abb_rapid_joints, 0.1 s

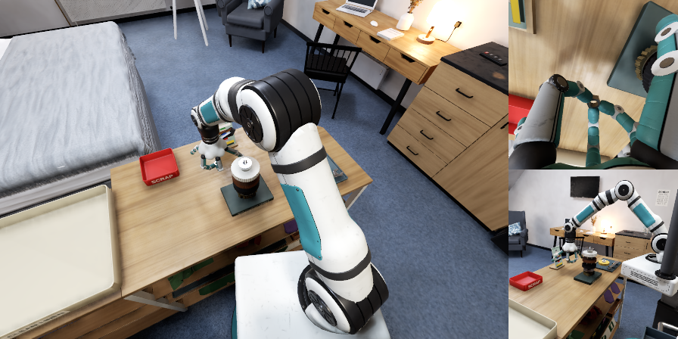R joints -29 37 94 0 49 -136, 560 282 123, 0 -1 -100, -97 25 0, 16, tips 0 -15 132, 110 -36 130, 9 14 133, -9 13 132, -112 -36 129. Torso joints 724. Base. Head -5 54. Camera 16 182 821, 59 -6 -81, -9 -100 0
MoveAbsJ [-29.4,36.6,94.3,-0.2,49.3,-135.8], vmax, fine, tool0;
g_MoveTo 15.5;
Set_thumb [0.0,-15.3,132.1];
Set_index [110.4,-36.2,130.0];
Set_middle [9.1,13.8,132.8];
Set_ring [-8.7,12.8,132.4];
Set_little [-111.6,-35.9,129.3];
Set_torso [724.3];
Set_base [0.0,0.0,0.0];
Set_head [-5.3,53.8];

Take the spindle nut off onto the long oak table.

MoveAbsJ [-30.0,43.8,90.3,0.3,45.8,-132.0], vmax, fine, tool0;
g_MoveTo 0.8;
Set_thumb [0.0,1.5,117.0];
Set_index [111.7,-36.6,128.8];
Set_middle [-0.1,-0.2,120.7];
Set_ring [1.0,0.6,121.2];
Set_little [-112.0,-36.0,128.9];
Set_base [0.0,-0.1,0.0];
Set_head [-5.2,53.9];
